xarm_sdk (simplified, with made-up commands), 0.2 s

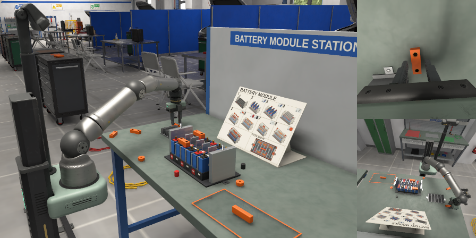R 690 271 34, 0 0 -100, 100 0 0, 38. Base. Camera -237 -1271 634, 50 81 -31, 85 -53 -2
arm.set_servo_cartesian([689.9, 270.8, 34.1, -179.8, 0.1, 90.1])
arm.set_gripper_position(293)
base.move(0.0, 0.0, 0.0)

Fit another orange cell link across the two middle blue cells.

arm.set_servo_cartesian([689.9, 270.8, 18.1, -179.9, 0.1, 90.1])
base.move(0.0, -0.2, 0.0)
